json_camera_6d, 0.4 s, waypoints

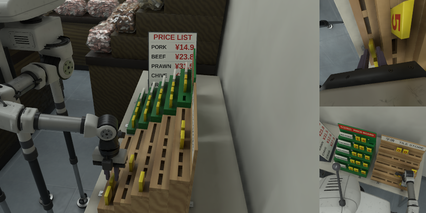R -173 255 891, -3 85 53, 99 8 -8, 22. Base. Camera 783, 3 -84 -54
{"arm": {"position": [-0.173, 0.255, 0.891], "rotation": [0.109, -0.526, 0.844, 0.994, 0.084, -0.076], "gripper": 0.022}, "base": [0.000, 0.000, 0.000]}

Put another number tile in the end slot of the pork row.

{"arm": {"position": [-0.173, 0.255, 0.891], "rotation": [0.110, -0.525, 0.844, 0.993, 0.084, -0.076], "gripper": 0.000}, "base": [0.000, 0.000, 0.000]}
